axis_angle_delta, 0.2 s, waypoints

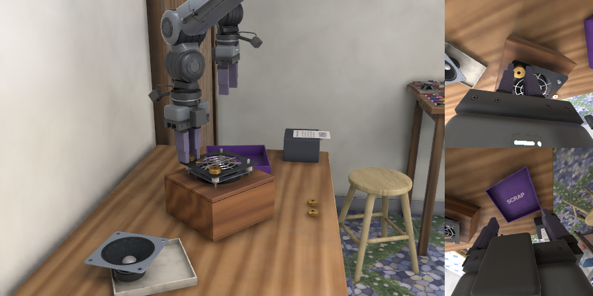R 548 -58 244, 0 0 -100, 0 -100 0, 94. L 555 288 153, 0 0 -100, -46 -89 0, 23. Base. Camera 219 1211 508, 25 -91 -33, -97 -26 -2

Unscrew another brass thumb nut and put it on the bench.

right position: 0.0 0.0 0.0
left position: 0.1 0.0 0.0; rotation: 0.00 0.00 1.00 27.0; gripper: 0.0
